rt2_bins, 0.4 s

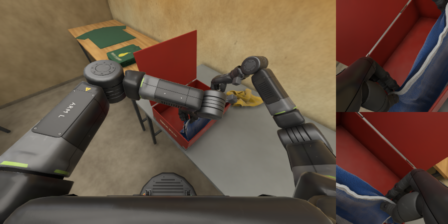R 543 -268 153, -6 -6 -100, 66 75 -8, 1, tips 24 35 124, 22 54 127, 5 48 126, -13 47 121, -28 50 109. L 376 -108 155, -7 -3 -100, -93 -35 7, 2, tips 10 -32 124, 21 -48 125, 3 -50 127, -13 -49 123, -27 -49 110. Base. Head 0 52. Camera 80 -3 601, 60 0 -80, 0 -100 0

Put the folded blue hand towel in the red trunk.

0 139 137 109 122 133 127 254 128 128 128 128 128 128 128 128 128 128 128 128 128 128 128 142 140 109 125 136 127 254 128 128 128 128 128 128 128 128 128 128 128 128 128 128 128 128 128 128 128 128
